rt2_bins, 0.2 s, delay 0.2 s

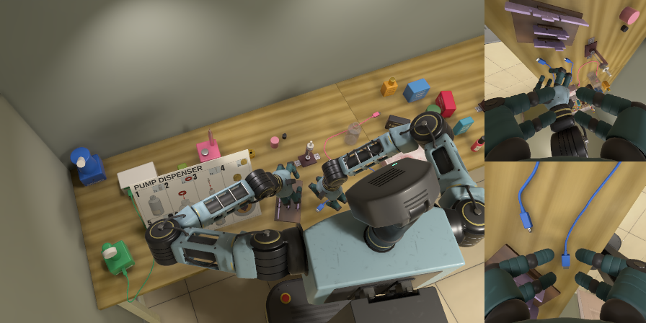R 360 -37 48, 3 -4 -100, -81 -59 0, 25, tips 19 -21 109, 19 20 109, -19 21 109, -19 -20 109. L 368 87 201, 26 -59 -76, 95 0 32, 24, tips 19 20 109, 19 -20 109, -19 -20 109, -19 20 109. Base. Camera -180 310 1472, 46 -4 -89, -16 -99 -3

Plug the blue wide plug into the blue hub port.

0 128 129 114 128 128 130 199 128 128 128 128 128 128 128 128 128 128 128 128 128 128 128 128 128 128 200 128 128 128 128 128 128 128 128 128 128 128 128 128 128 128
